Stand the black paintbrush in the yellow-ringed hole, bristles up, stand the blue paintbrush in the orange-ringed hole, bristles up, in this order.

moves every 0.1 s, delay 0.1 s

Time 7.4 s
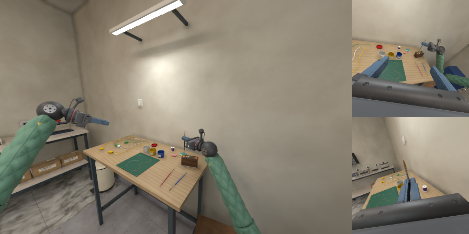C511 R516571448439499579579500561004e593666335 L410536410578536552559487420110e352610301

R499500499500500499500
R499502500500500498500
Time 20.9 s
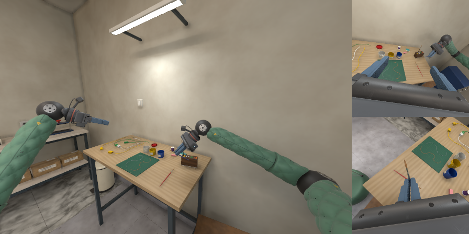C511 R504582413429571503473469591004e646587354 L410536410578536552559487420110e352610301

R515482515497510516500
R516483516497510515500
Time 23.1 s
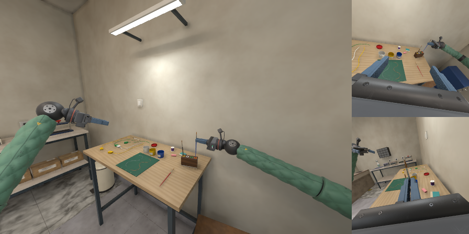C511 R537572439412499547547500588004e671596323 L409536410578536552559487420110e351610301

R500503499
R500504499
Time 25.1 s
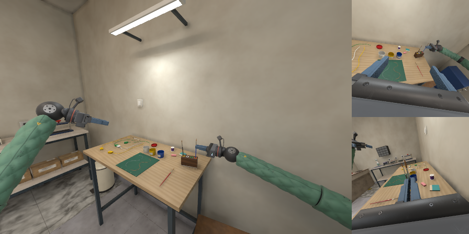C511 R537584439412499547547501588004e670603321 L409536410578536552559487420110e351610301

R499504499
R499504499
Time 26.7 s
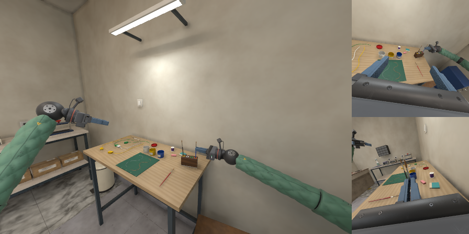C511 R537588439412499547547501588006e669606320 L409536410578536552559487420110e351610301

hold
R501498497
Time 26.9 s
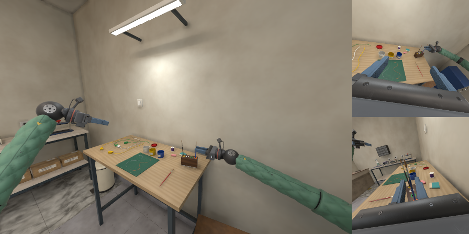C511 R537588439412499547547501588024e669606320 L409536410578536552559487420110e351610301

R505496496
R511494493500500500506
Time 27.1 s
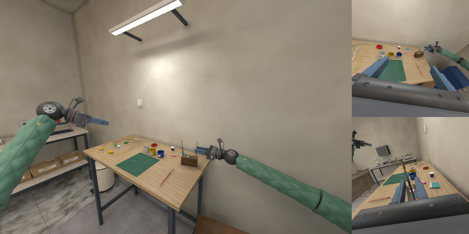C511 R537588439412499547547501588024e669606320 L409536410578536552559487420110e351610301

R517492489
R523488486500500500505
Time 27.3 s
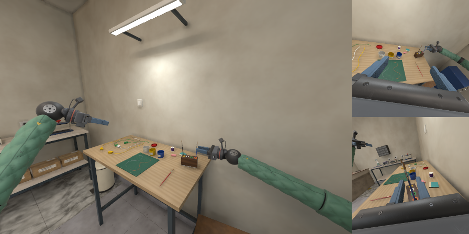C511 R540587437412499547547501588030e670605318 L409536410578536552559487420110e351610301

R528484484e515486481
R531482482501500500505e518475479
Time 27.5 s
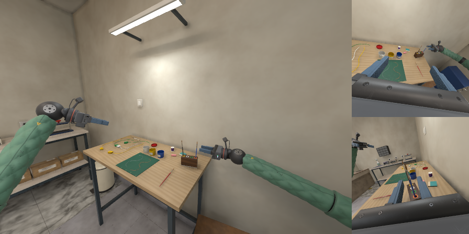C511 R545584434412499547547501588035e673603314 L409536410578536552559487420110e351610301

R528484484e516476481
R523485486e511483485
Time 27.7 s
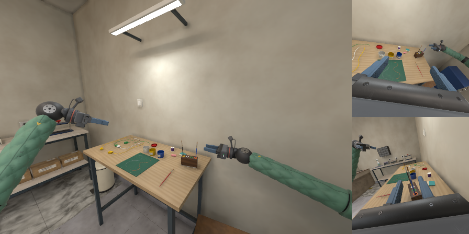C511 R552581431412499547547500588040e678597309 L409536410578536552559487420110e351610301

R513490491e504495493
R505495496e499503500
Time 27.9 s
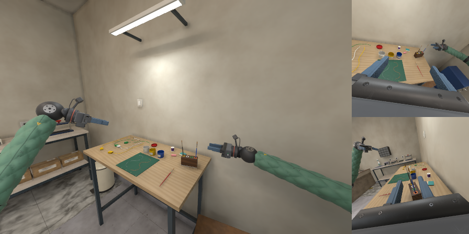C511 R556578429412499547547500588040e681592304 L409535411578536552559487420110e351610301

hold
hold
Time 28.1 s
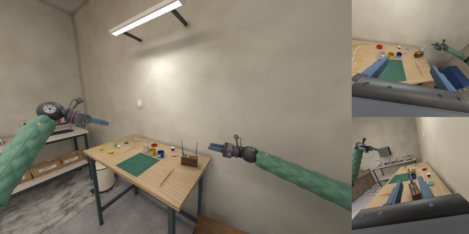C511 R557578429412499547547500588040e682592303 L409536411578536552559487420110e351610301

L499498498
hold
hold
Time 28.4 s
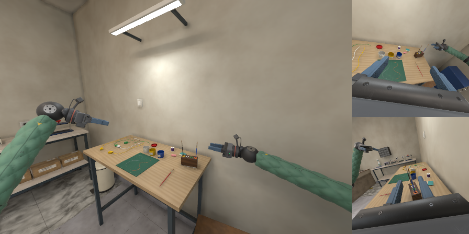C511 R557578429412499547547500588040e682592303 L409536411578536552559487420110e351610301

L499499498
R500498498
hold
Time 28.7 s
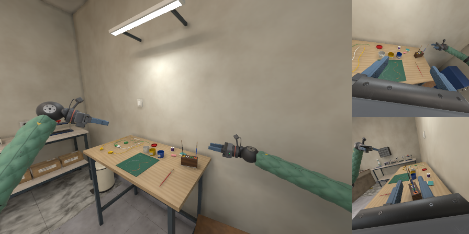C511 R556578429412499547547500588040e682592303 L409536411578536552559487420110e351610301

hold
hold
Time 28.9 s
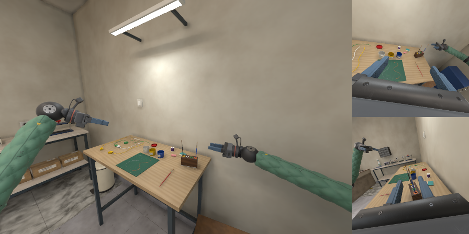C511 R556578429412499547547500588040e682592303 L409536411578536552559487420110e351611301

hold
hold
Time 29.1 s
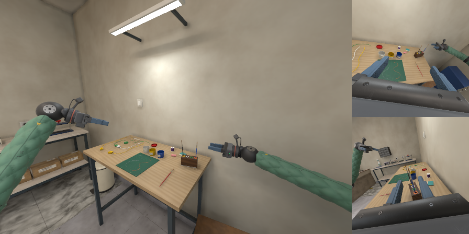C511 R556578429412499547547500588040e682592303 L409536411578536552559487420110e351611301

hold
hold
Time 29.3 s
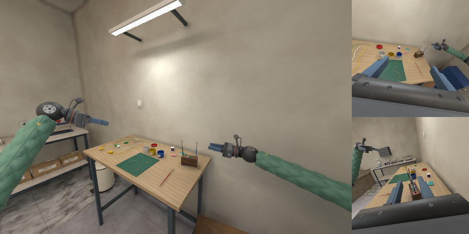C511 R556578429412499547547500588040e682592303 L409536411578536552559487420110e351611301

done
